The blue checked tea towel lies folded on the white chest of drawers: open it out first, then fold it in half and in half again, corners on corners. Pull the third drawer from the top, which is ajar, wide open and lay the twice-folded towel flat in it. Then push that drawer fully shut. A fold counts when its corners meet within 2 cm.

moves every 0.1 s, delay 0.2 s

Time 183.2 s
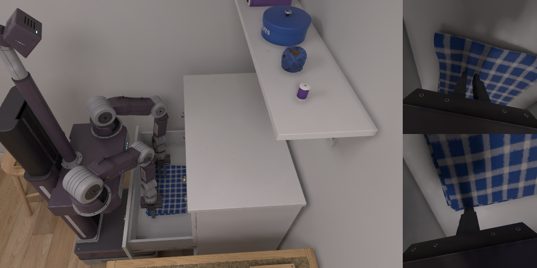C550 R428883414499598479600502506000e430753429 L436883477502593462600500506016e438756506

R496501501
R494501501
R494501501
R495501500
hold
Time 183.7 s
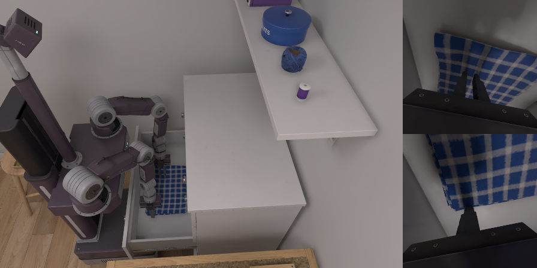C550 R427883415499598479600502506000e428753430 L436883477502593462600500506016e439756506

hold
R498501499
hold
R499500498
R500497498498500501500
R499493498497500503500
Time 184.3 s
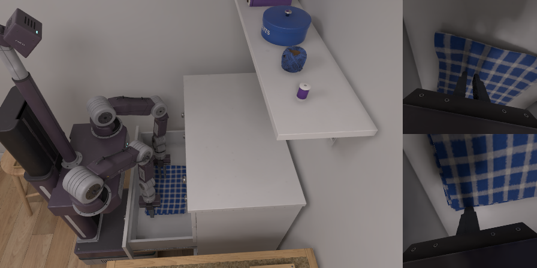C550 R426883415499598479600502506000e428753431 L436883477502593462600500506016e439756506

R497489499496499506500
R496487500496499508500
R492488502498500510500
R485491505501501514500
R480494508504501517500
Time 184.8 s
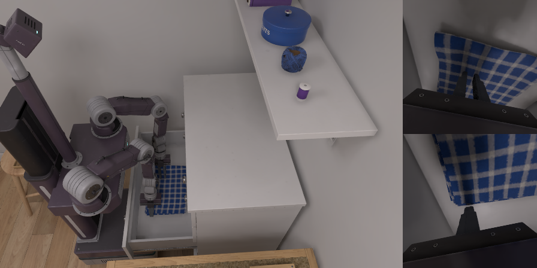C550 R425879415491596474599511506000e429750431 L436883477502593462600500506016e439756506

R477497511507502517500
R479502512507503515500
R484508509506502510500
R491511506504501506500
R496511503502501503500
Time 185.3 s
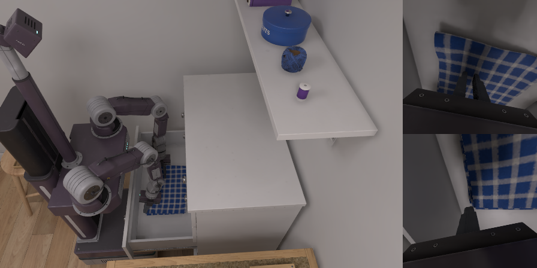C550 R415878420466592482593536505000e434751427 L436883477502593462600500506016e439756506

R499509501
R500507499
R500506499
hold
hold
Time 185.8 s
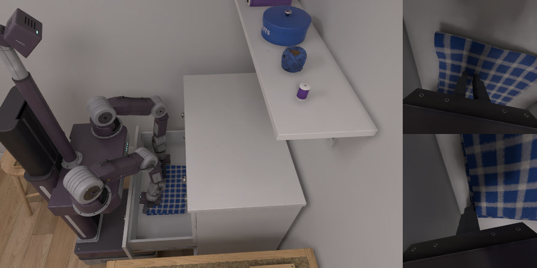C550 R414883421462591485592539505000e433758424 L436882477502593462600500506016e439756506

L500500501
L500499502
L501499503
L502500504
L501500504
